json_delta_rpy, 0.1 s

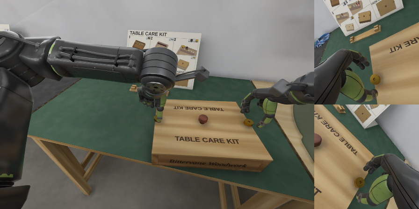R 486 -216 108, -1 0 -100, 94 34 -1, 55, tips 15 14 124, 24 84 125, 6 84 125, -10 40 66, -21 39 60. L 438 96 114, 0 0 -100, -91 -41 0, 59, tips 15 -10 124, 23 -84 125, 6 -84 125, -10 -40 66, -21 -39 60. Base. Camera 105 18 417, 76 18 -63, 22 -97 0

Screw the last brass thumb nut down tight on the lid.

{"right": {"position": {"x": 0.8, "y": 0.1, "z": -1.9}, "grip": 0.45, "thumb": {"thumb_x": 0.0, "thumb_y": -1.0, "thumb_z": 0.0}}, "left": {"position": {"x": 0.3, "y": 0.3, "z": -2.1}, "grip": 0.43, "index": {"index_x": 0.0, "index_y": -1.3, "index_z": -0.1}, "middle": {"middle_x": 0.0, "middle_y": -1.4, "middle_z": -0.3}}}
